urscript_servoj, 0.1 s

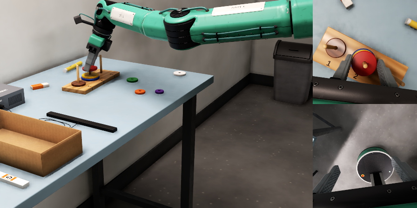R joints 102 7 -76 79 -81 107 -105, 576 59 315, 0 0 -100, 0 -100 0, 110. L joints 70 58 -57 40 55 -76 -132, 660 809 65, 15 35 -92, 92 -38 0, 53. Torso joints 587. Camera -890 985 510, 90 -25 -36, -26 -96 0
servoj([1.7738, 0.1213, -1.3182, 1.3821, -1.4187, 1.8762, -1.8322]) # right
rq_move(0) # right
servoj([1.2214, 1.0085, -0.9995, 0.6898, 0.9591, -1.3223, -2.3053]) # left
rq_move(132) # left
set_torso([0.587])

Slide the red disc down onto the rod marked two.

servoj([1.7741, 0.1227, -1.3177, 1.3844, -1.4183, 1.8763, -1.8310]) # right
servoj([1.1915, 1.0049, -0.9950, 0.6863, 0.9627, -1.2943, -2.2979]) # left
rq_move(158) # left
